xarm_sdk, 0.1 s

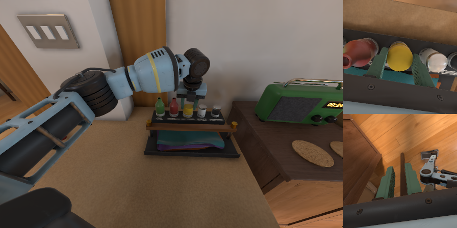R 269 -430 62, 1 0 -100, -100 -1 -1, 20. L 684 122 81, 23 8 -97, 27 -96 -1, 44. Base. Head 22 38. Camera 248 32 379, 73 29 -61, 37 -93 0
right.set_servo_cartesian([268.6, -430.3, 62.1, -179.5, 0.2, -89.6])
right.set_gripper_position(153)
left.set_servo_cartesian([683.5, 122.0, 81.0, -179.3, -14.1, 15.7])
left.set_gripper_position(337)
base.move(0.0, 0.0, 0.0)
head.move(21.9, 38.0)

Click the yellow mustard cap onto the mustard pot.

right.set_servo_cartesian([268.5, -430.1, 61.8, -179.4, 0.2, -89.6])
left.set_servo_cartesian([684.5, 122.3, 75.0, -179.2, -14.0, 15.7])
left.set_gripper_position(260)
